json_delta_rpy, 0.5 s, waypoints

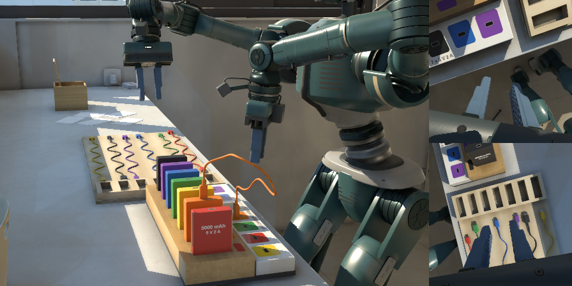R 529 -96 212, 9 34 -94, 97 -26 0, 27. L 386 140 109, 6 -6 -100, -71 -70 0, 30. Base. Camera 1029 1114 431, -47 -85 -25, -88 48 1

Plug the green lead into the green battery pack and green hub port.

{"right": {"position": {"x": -0.5, "y": 0.7, "z": 0.2}}, "left": {"position": {"x": -0.6, "y": -0.1, "z": 0.4}, "rotation": {"roll": 0.0, "pitch": -0.1, "yaw": 0.0}}, "base": {"forward": -10.7, "left": -61.8, "turn_left": -12.2}}
